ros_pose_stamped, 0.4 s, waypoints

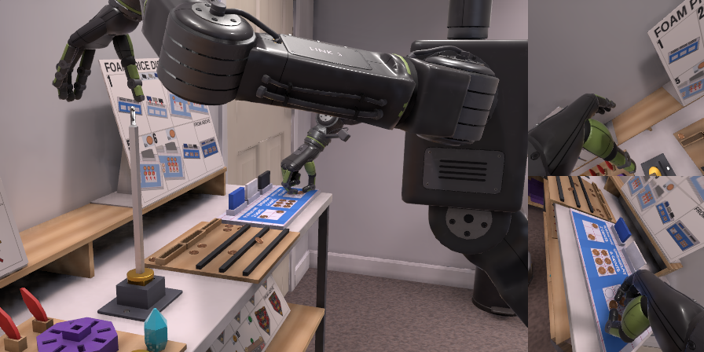R 409 -449 11, -1 -1 -100, 72 69 -1, 8, tips 18 27 107, 19 56 108, 6 44 67, -10 41 60, -21 40 54. L 563 189 325, 0 0 -100, -100 0 0, 96, tips 15 12 123, 21 -106 124, 4 -106 125, -13 -107 122, -28 -104 102. Base. Camera 45 958 395, 30 -93 -22, -95 -31 1
right_pose: {position: {x: 0.4086, y: -0.4494, z: 0.0110}, orientation: {x: -0.394, y: -0.919, z: 0.004, w: 0.002}}
right_gripper: {position: 0.0078}
right_thumb: {thumb_x: 0.0176, thumb_y: 0.0271, thumb_z: 0.1066}
right_index: {index_x: 0.0185, index_y: 0.0562, index_z: 0.1079}
right_middle: {middle_x: 0.0062, middle_y: 0.0436, middle_z: 0.0670}
right_ring: {ring_x: -0.0097, ring_y: 0.0408, ring_z: 0.0602}
right_little: {little_x: -0.0215, little_y: 0.0401, little_z: 0.0542}
left_pose: {position: {x: 0.5628, y: 0.1894, z: 0.3245}, orientation: {x: 0.708, y: -0.707, z: -0.001, w: 0.001}}
left_gripper: {position: 0.0960}
left_thumb: {thumb_x: 0.0150, thumb_y: 0.0120, thumb_z: 0.1231}
left_index: {index_x: 0.0211, index_y: -0.1056, index_z: 0.1242}
left_middle: {middle_x: 0.0040, middle_y: -0.1062, middle_z: 0.1253}
left_ring: {ring_x: -0.0126, ring_y: -0.1069, ring_z: 0.1215}
left_little: {little_x: -0.0282, little_y: -0.1044, little_z: 0.1022}
base: {forward: 0.0000, left: 0.0000, turn_left: 0.000}

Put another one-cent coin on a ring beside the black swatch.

right_pose: {position: {x: 0.4115, y: -0.4499, z: 0.0096}, orientation: {x: -0.394, y: -0.919, z: 0.004, w: 0.001}}
right_gripper: {position: 0.0077}
right_thumb: {thumb_x: 0.0171, thumb_y: 0.0261, thumb_z: 0.1066}
right_index: {index_x: 0.0185, index_y: 0.0567, index_z: 0.1080}
right_middle: {middle_x: 0.0062, middle_y: 0.0437, middle_z: 0.0669}
right_ring: {ring_x: -0.0098, ring_y: 0.0410, ring_z: 0.0600}
right_little: {little_x: -0.0212, little_y: 0.0401, little_z: 0.0541}
left_pose: {position: {x: 0.5629, y: 0.1895, z: 0.3244}, orientation: {x: 0.708, y: -0.707, z: -0.001, w: 0.001}}
base: {forward: -0.0001, left: 0.0002, turn_left: 0.000}
